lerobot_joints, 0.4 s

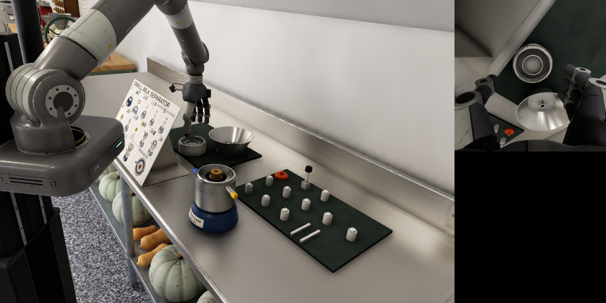R joints -59 47 16 86 -31 57 -15, 269 593 132, 0 1 -100, 16 99 1, 128, tips 0 -77 176, 30 74 179, 0 75 178, -30 74 178. Torso joints 915. Base. Camera 489 -637 620, -6 90 -44, 99 9 6
{"j1.pos": -59.3, "j2.pos": 47.2, "j3.pos": 16.3, "j4.pos": 85.6, "j5.pos": -30.7, "j6.pos": 57.0, "j7.pos": -15.4, "grip.pos": 84, "thumb_x.pos": 0.0, "thumb_y.pos": -76.7, "thumb_z.pos": 175.8, "index_x.pos": 30.3, "index_y.pos": 74.3, "index_z.pos": 178.5, "middle_x.pos": 0.0, "middle_y.pos": 75.0, "middle_z.pos": 177.9, "ring_x.pos": -30.3, "ring_y.pos": 74.4, "ring_z.pos": 177.8, "t1.pos": 914.6, "forward.pos": 0.0, "left.pos": 0.0, "turn_left.pos": 0.0}

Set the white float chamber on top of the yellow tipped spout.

{"j1.pos": -60.8, "j2.pos": 51.9, "j3.pos": 15.7, "j4.pos": 84.3, "j5.pos": -30.9, "j6.pos": 52.6, "j7.pos": -13.2, "grip.pos": 85, "thumb_x.pos": 0.0, "thumb_y.pos": -76.8, "thumb_z.pos": 175.8, "index_x.pos": 30.3, "index_y.pos": 74.7, "index_z.pos": 178.5, "middle_x.pos": 0.0, "middle_y.pos": 75.1, "middle_z.pos": 177.8, "ring_x.pos": -30.3, "ring_y.pos": 75.2, "ring_z.pos": 178.4, "t1.pos": 914.6, "forward.pos": -0.1, "left.pos": 0.0, "turn_left.pos": 0.0}
